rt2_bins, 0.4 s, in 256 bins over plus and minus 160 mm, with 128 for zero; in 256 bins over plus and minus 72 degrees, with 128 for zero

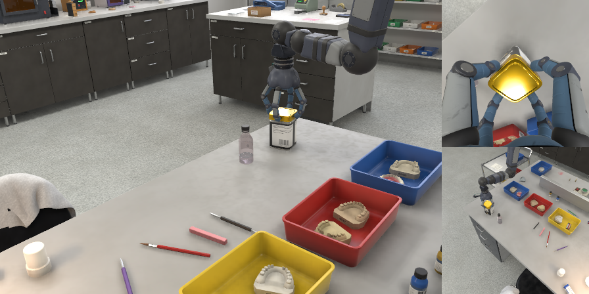R -50 -316 115, -1 -1 -100, -25 97 0, 75, tips 0 -46 146, 45 0 146, 0 45 146, -45 0 146. Camera 1025 466 600, -64 -64 -41, -69 72 -5

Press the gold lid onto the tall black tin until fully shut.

0 128 128 120 128 128 128 153 128 128 128 129 127 128 128 128 128 128 128 128
